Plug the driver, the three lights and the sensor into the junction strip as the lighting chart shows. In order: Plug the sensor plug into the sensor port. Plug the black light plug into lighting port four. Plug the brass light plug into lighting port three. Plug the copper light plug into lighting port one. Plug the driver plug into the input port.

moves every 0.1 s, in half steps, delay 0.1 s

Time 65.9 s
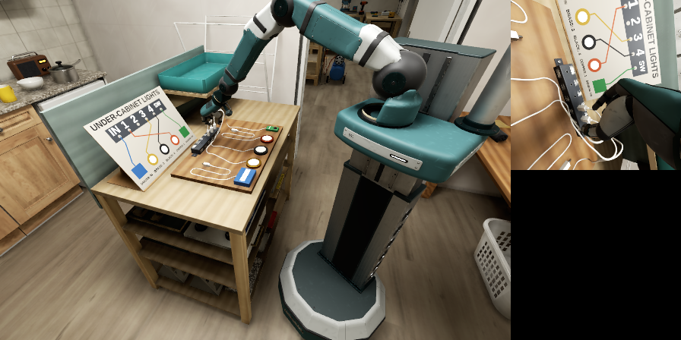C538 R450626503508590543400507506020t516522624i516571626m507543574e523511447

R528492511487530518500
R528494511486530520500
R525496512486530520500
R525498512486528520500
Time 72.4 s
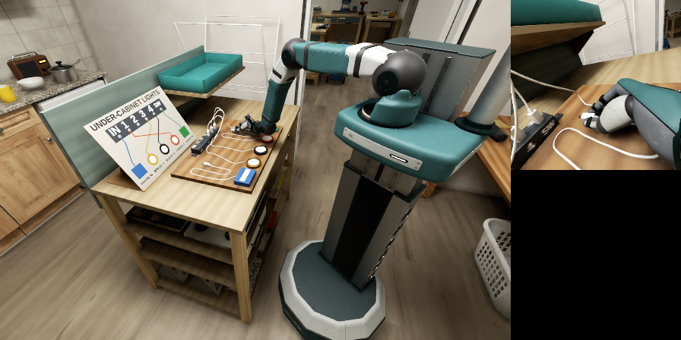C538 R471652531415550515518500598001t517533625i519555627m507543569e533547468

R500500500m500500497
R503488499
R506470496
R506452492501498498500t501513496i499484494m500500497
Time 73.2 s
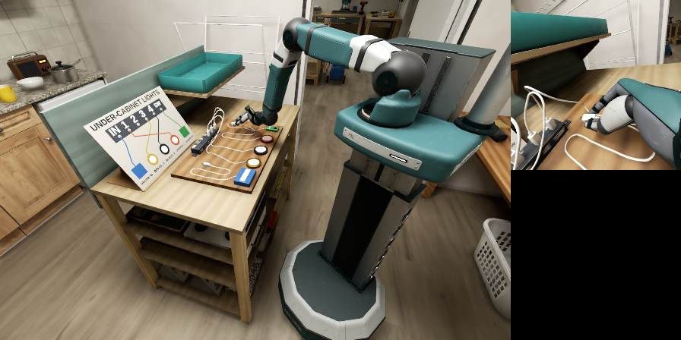C538 R472639528417554514514497599002t514532625i517555627m507544564e533532467

R485448468516480472500t502516495i502484494
R480460468516478472500t502515495i502487495
R479464470516478472500t502512497i502491497
R479470470516478472500i501493498
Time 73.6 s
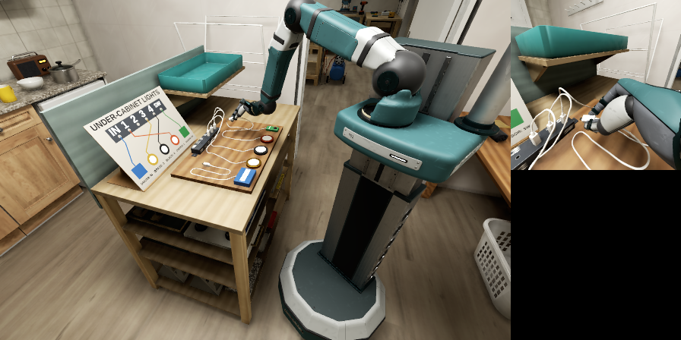C538 R470628520429570509496483598003t513530625i517552626m507545563e533518463

R478474472515478474500m500500501
R477478471515478474500t503515496
R476478472515476474500
R478482472515476474500
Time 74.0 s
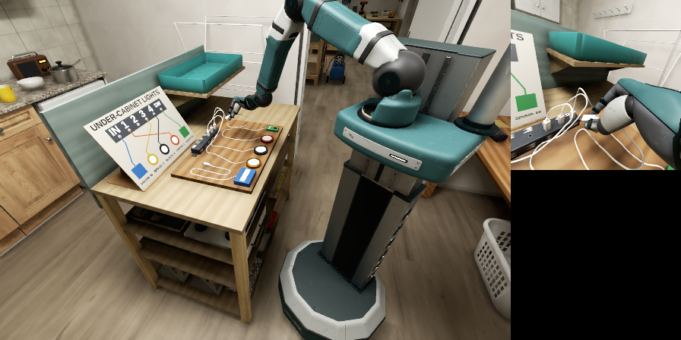C538 R466623515443582507476475594003t513531625i516554626m507545563e533510458

R478484472515476474500
R477486473516476477500t502512497i502490497
R475488474516476477500
R475490474516474477500
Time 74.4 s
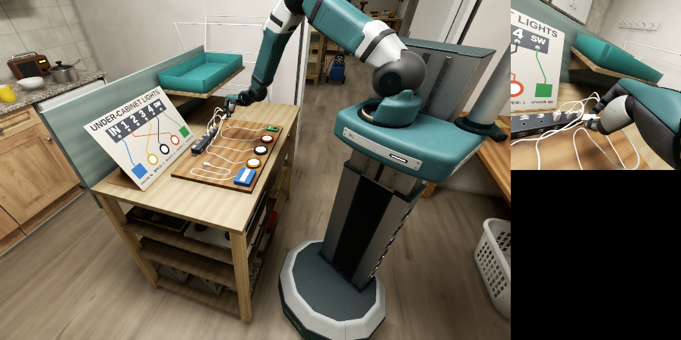C538 R462620509457590509455471584002t514532625i516555626m507545564e532506454

R476490472516474477500
R476492472516474477500
R477492475515474478500
R475494474517474479500
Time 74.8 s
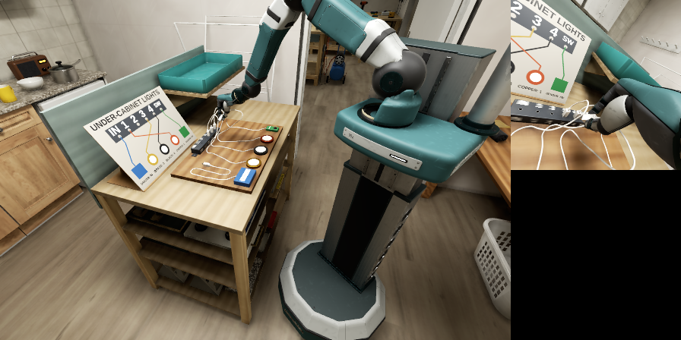C538 R458618504472595513435471570002t514532625i517555627m507545564e530503450

R477496475517472479500
R475500474517472479500
R475500474517472479500
R475502474517472479500
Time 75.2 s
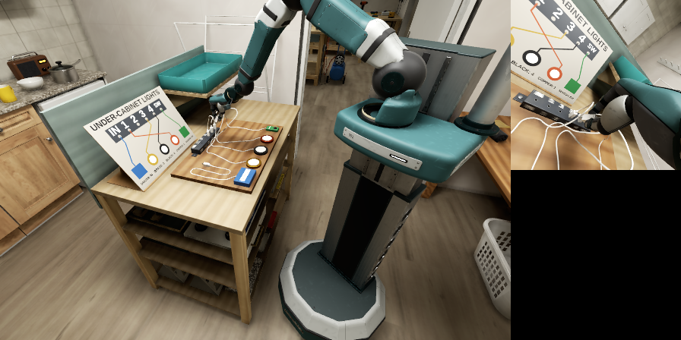C538 R453618500482596519420474554002t514532625i517555627m507545564e528502447

R475504474516472481500
R474506476516472481500
R474508476516472481500
R473508478516472481500t502511497i501489496
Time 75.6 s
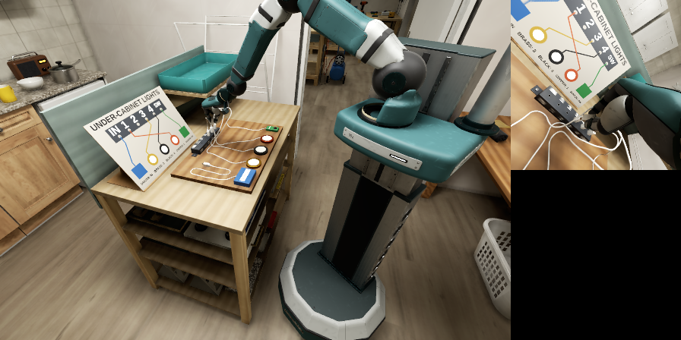C538 R448619495492595530407483531002t514532625i517555627m507545564e525503444

R473512478515472483500
R470516479517472484500
R469522481517470484500
R465532481518470482500
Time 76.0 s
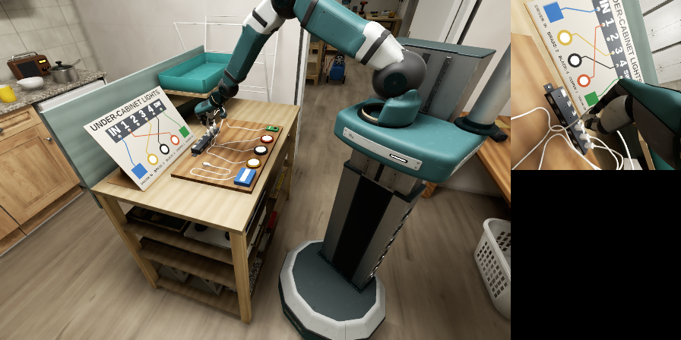C538 R442622491497592540401493510003t514532625i516555626m507545564e522506442

R463540484515472483500
R465548494512480488500
R470552503507488495500
R479546507t502513497i502487496
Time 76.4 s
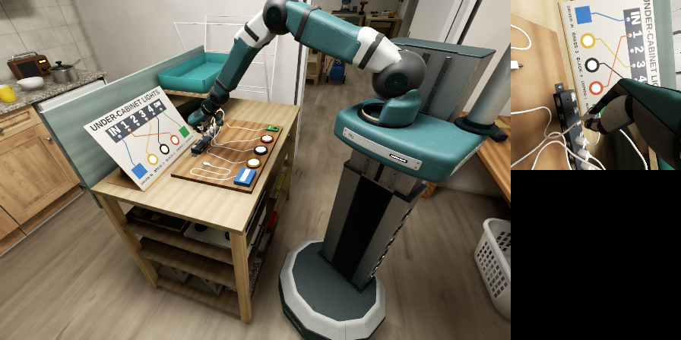C538 R435631490499587549400504492003t514532625i516555626m507545564e517515441

R485534508t502515496i502485495m500500499
R493518505t502513497i502487496
Rt502511497i502488496
hold
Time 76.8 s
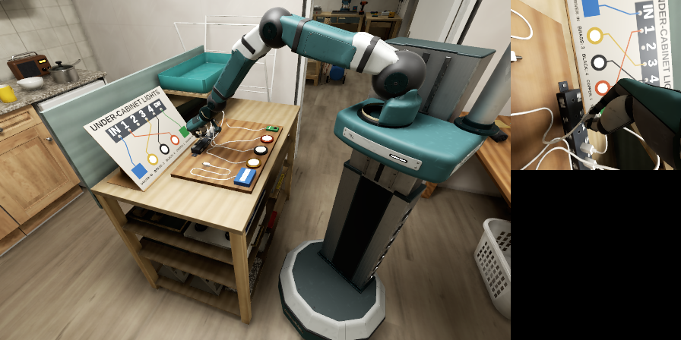C538 R432637491499587549400504491002t514532625i516555626m507545563e514524442

Rm500500501
hold
hold
R498506499500502504500
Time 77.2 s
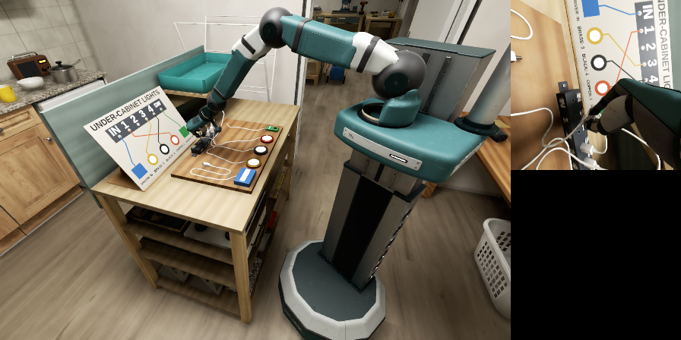C538 R432637491499587549400504491003t514530625i516552626m507545563e514524442

R499512497500504509500
R499514497498504508500
R500510500
R500508500
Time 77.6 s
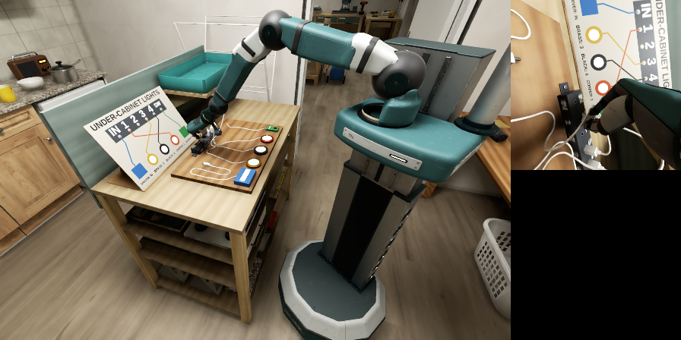C538 R432639491496587549400499493003t514530625i516552626m507545564e514525442

R502508501
R503508499
R504510500t502516496i502489496
Rt502517496i502487496m500500499
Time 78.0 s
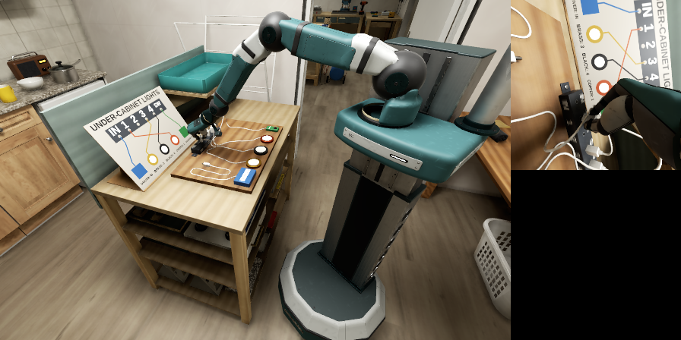C538 R432640491496587549400499493003t514530625i516552626m507545564e514526442

R502508501t503519495i503486495
Rt503521494i503484494
Rt504522494i503482493
Rt504522493i501481492
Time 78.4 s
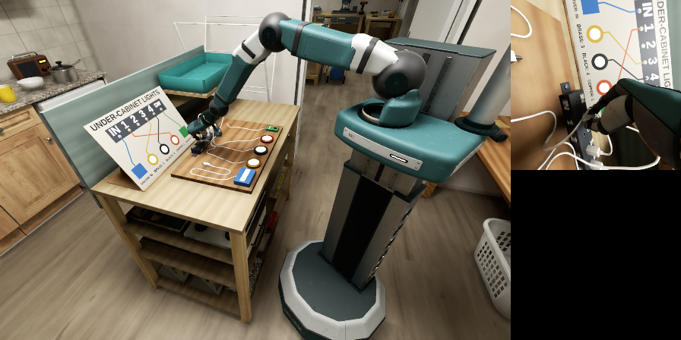C538 R432640491496587549400499494002t513532625i520553626m507545563e514527442

hold
hold
R503506499504496500500t505524492i504477491
R504508500509494500500t505528489i505473487
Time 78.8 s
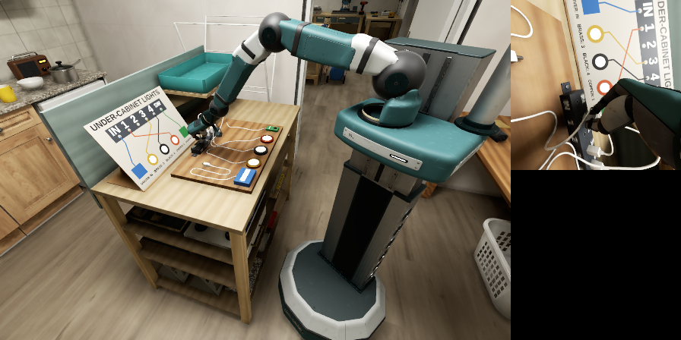C538 R432640491496587549400499493002t512532625i516554626m507545563e514527442

R504512500t506529489i506472487
R504514500
R506516501i505472487
R506520501
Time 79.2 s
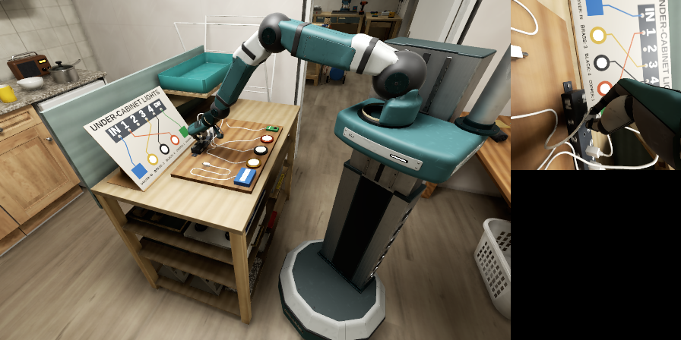C538 R432641491493585552400498490001t511533625i516554626m507545563e514527442

R508522502
R508524502
R508524502
R505520503
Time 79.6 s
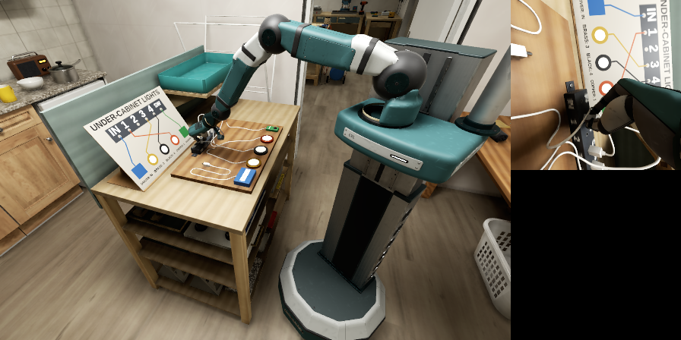C538 R433642491493585553400498490001t512533625i516554626m507545563e513528442

hold
hold
R503510504499500497500
R501500503
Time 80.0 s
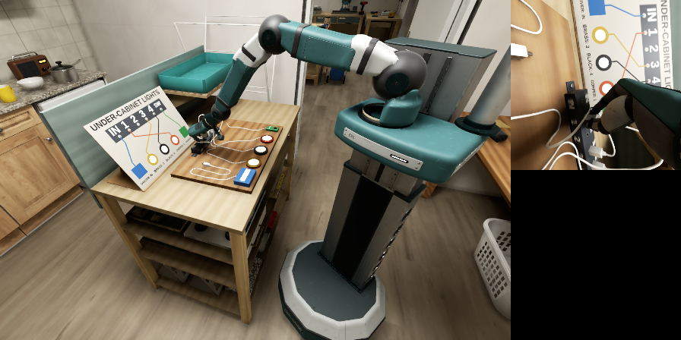C538 R433642491493585553400498490001t512533625i516554626m507545563e513528442

R501498503
R503496504
R503496504
hold
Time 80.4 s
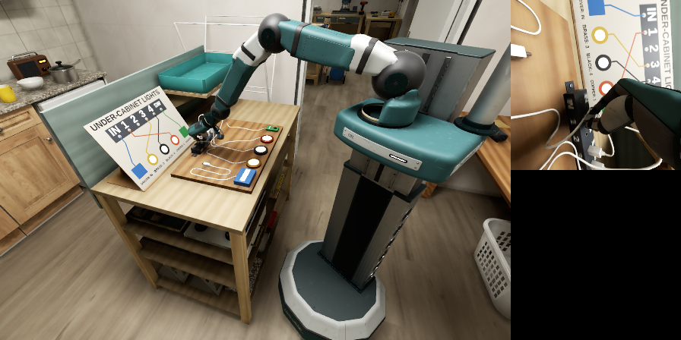C538 R433642491494585552400499490001t513533625i516554626m507545563e514527442

hold
R503504504
R505510503
R505514503
R505516503
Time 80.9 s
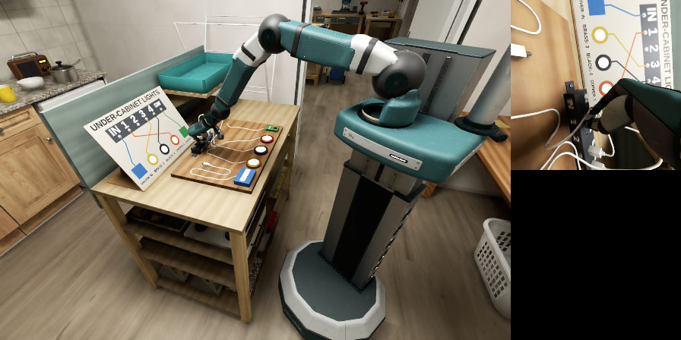C538 R433642491494585552400498490001t513533625i516554626m507545563e513528442

R507518504
R507522504
hold
hold
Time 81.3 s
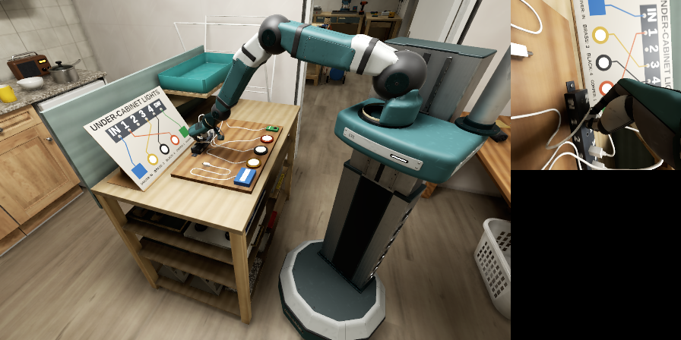C538 R433642491493585553400498490001t512533625i516554626m507545563e513528442

hold
R505510504
R503502504
R502498505
R501496503
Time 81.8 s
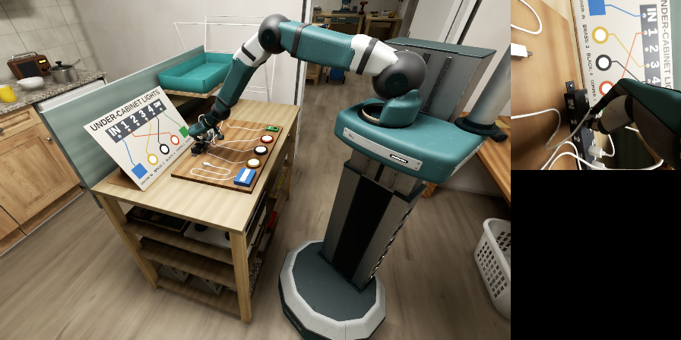C538 R433642491493585552400498490001t512533625i516554626m507545563e513528442

hold
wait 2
R501500503
hold
hold
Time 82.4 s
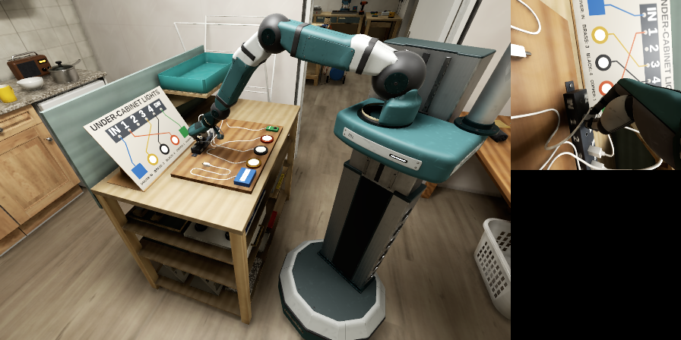C538 R433642491494585552400499490001t513533625i516554626m507545563e514527442

Rt504525490i504475489m500500501
Rt503511496i501494498m500499505
Rt502495499i499510499m500499506
Rt502489499i498517499m500498508
Rt502488499i498519498m500500507
R500500500t501491500i499513499
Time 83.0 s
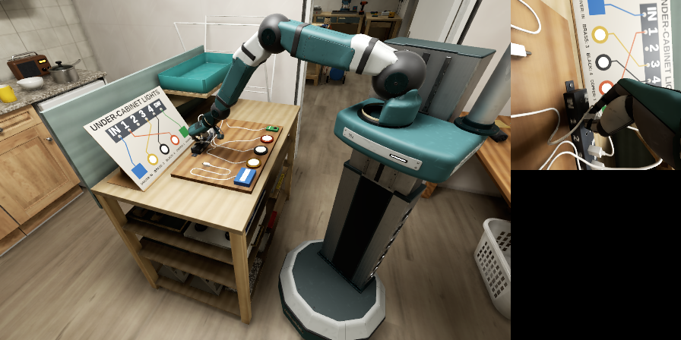C538 R433642491494585552400499490007t514529624i516561626m507543569e514528442

Rt500497500i500504500m500500502
Rm499500501
hold
Rt500501500
R501494494
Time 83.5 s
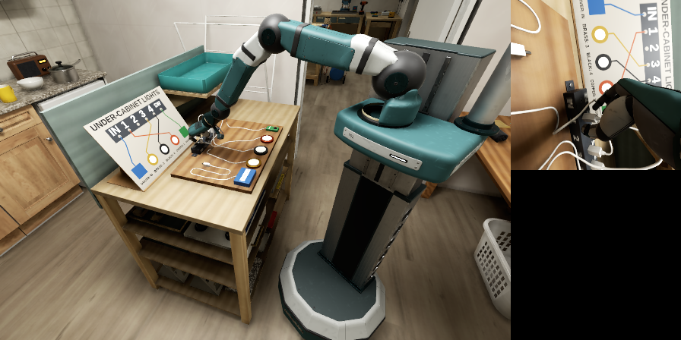C538 R433642491494585552400499490021t515521624i515572625m506543574e514528442

R501480485500498500500
R506466474500496500500
R511458463i499499500
R518458455493502505500
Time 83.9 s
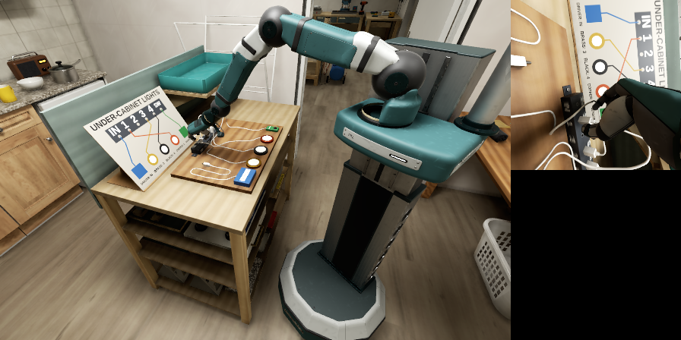C538 R434637487493585552401499489020t515522624i515572625m506543574e514523441

R521462452485512513500
R524472456479520516500
R521482466476524517500
R518490473475524519500
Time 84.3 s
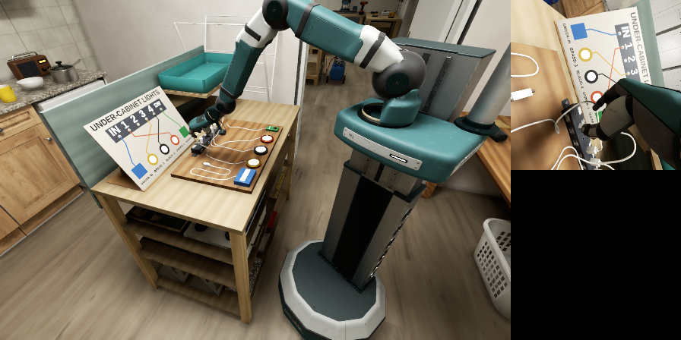C538 R438630478489590543401489499020t515522624i515571625m506543574e516512437

R516496477475524519500
R517496479475524519500
R518498482475524519500
R515500483476524517500
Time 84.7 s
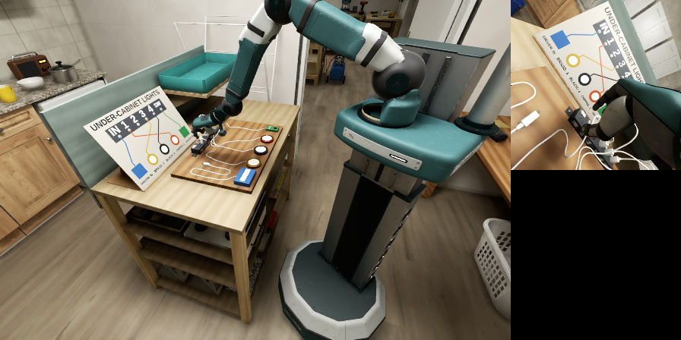C538 R441629472483594529405476520020t515522624i515571625m506543574e517509436

R514502485475522519500
R514504485475522519500
R516506486473522518500
R515506487473522518500
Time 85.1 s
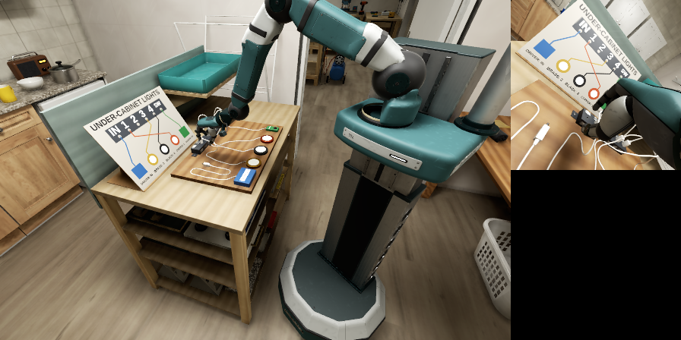C538 R444629468473595515414469540020t515522624i515571625m506543574e518508436

R515506487474522521500
R513508486474522521500
R513508486472520520500
R515510487473520518500
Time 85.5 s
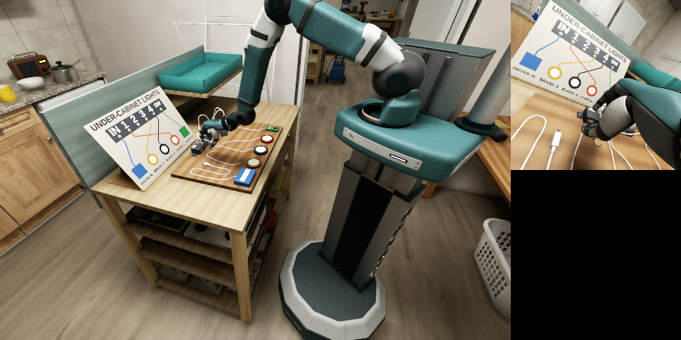C538 R446630466462592504425467557020t515522624i515571625m506543574e517509436

R515510487474520521500
R512512488472520520500
R512514488472520520500
R512514488472518520500
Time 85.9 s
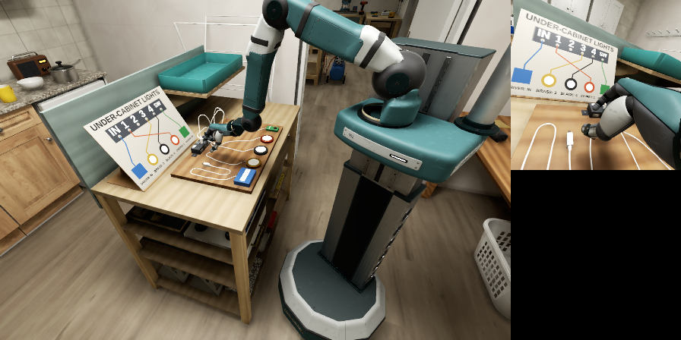C538 R449632462447584491441471576020t515522624i515571625m506543574e516512437

R513514486472518520500
R513518486472518520500
R511518487472518522500
R510522489472516522500
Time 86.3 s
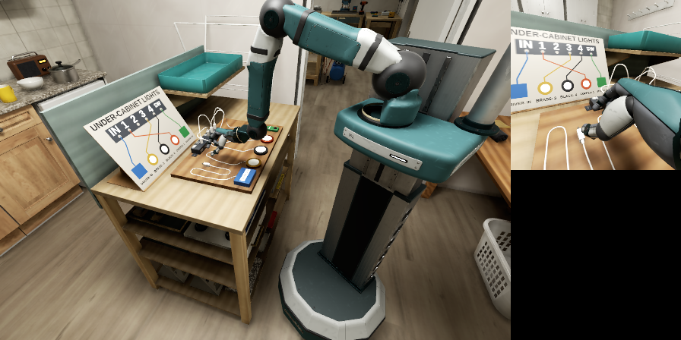C538 R451635459434573483456480588020t515522624i515571625m506543574e514517438

R510524489472516522500
R508528488472516522500
R506536487472514522500
R502542492479510516500
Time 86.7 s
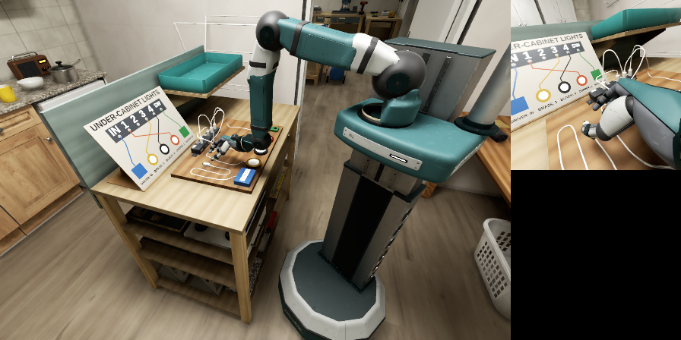C538 R452640456421557478469494595020t515522624i515571625m506543574e512525438

R495540497487506509500
R493528501
R497514501
hold
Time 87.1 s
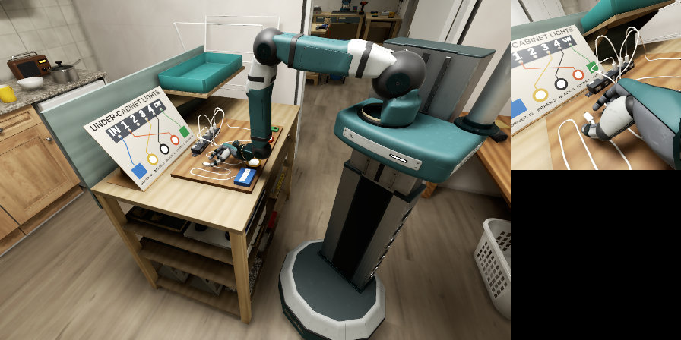C538 R451647455417550476473500596020t515522624i515571625m506543574e510535438

hold
hold
R488506505
R477514511
R477518511
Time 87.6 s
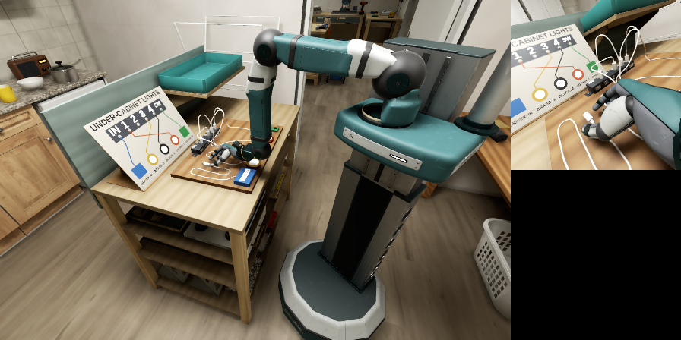C538 R450648456417550476473500596020t515522624i515571625m506543574e510536438

R486518506
R495514502
R497512501
hold
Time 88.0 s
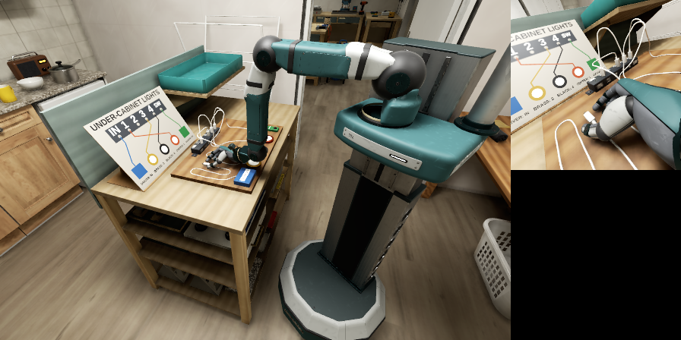C538 R447651457417550476473500596020t515522624i515571625m506543574e509540438

Ri500501500
hold
hold
Rt499504500i500496500
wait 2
Rt499504500i499495500
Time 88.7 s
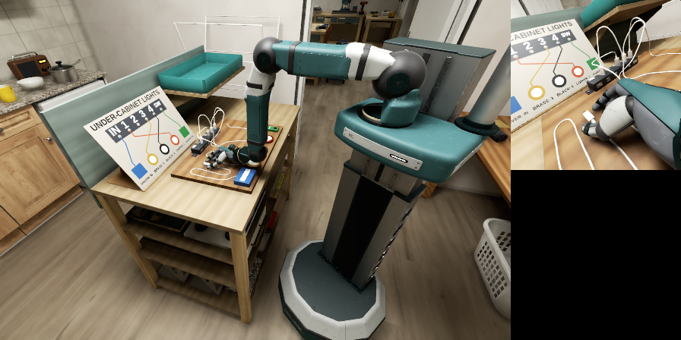C538 R447652458417550476473500596017t516524624i516569625m506543574e509541438

hold
Rt499504500i500495500
R501504498t499504500i500494499
Ri500493499
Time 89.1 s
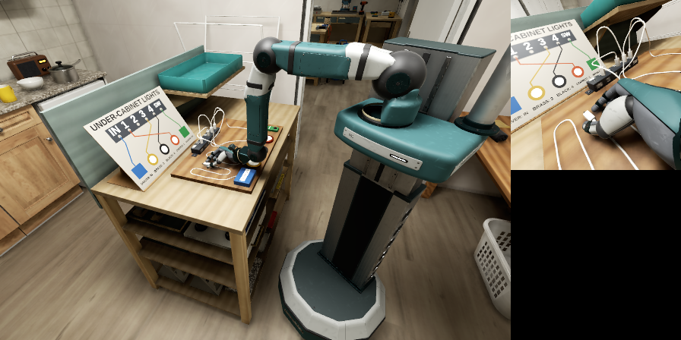C538 R447652458417550476473500596013t516527624i515567626m506543574e509541438

Rt499504500i500494500
Rt499504500
Rt499504500i500495500
Rt498505500i500494500
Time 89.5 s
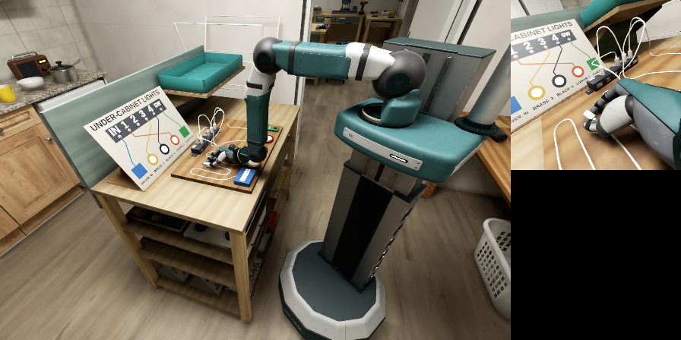C538 R447652458417550476473500596006t516531624i516561626m506543574e509541438

Rt499503500i501493500
Rt499505498i501493497
Rt500511496i502488495m501500497
Rt500516494i502484493
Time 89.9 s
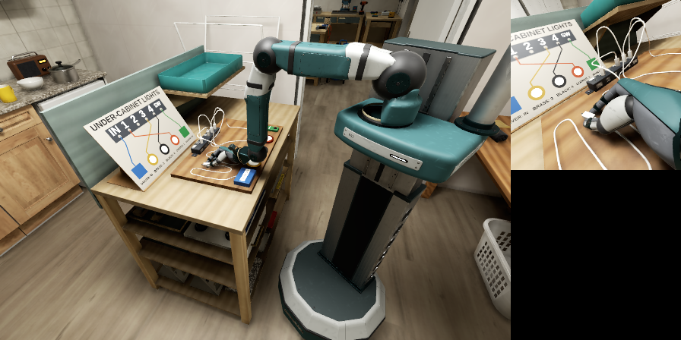C538 R447652458417550476473500596003t517532625i516558627m506543574e509541438

Ri502486494
Rt500516495m500500497
Rm500500497
Rt500515495m500500497
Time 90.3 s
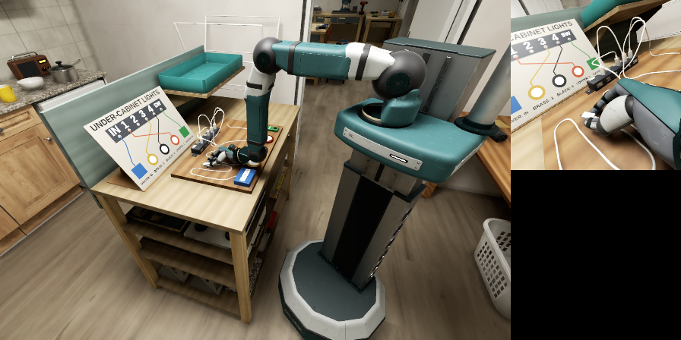C538 R447652457417550476473500596001t517534624i516557625m507543571e509541438

Rm500500497
R500494500
R499478502501500498500m500500497
R497460505506498496500t501512496i502488496m500500497
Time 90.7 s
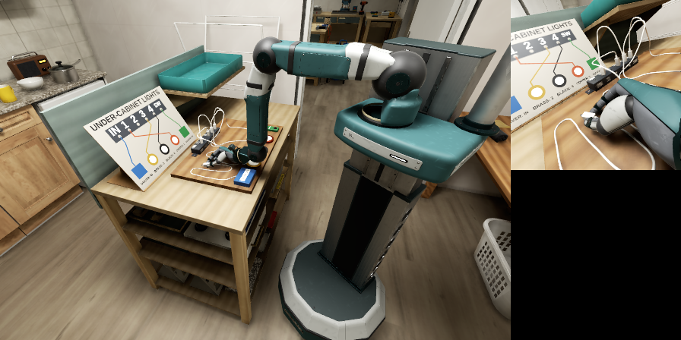C538 R447651457417550476473500596001t516534624i516557625m507544567e509540438

R497448510514494489500t501507498i501492498
R494448513521490484500t501506498i501494498m500501498
R491454513526486479500i501493498
R489464513527484477500t501506499
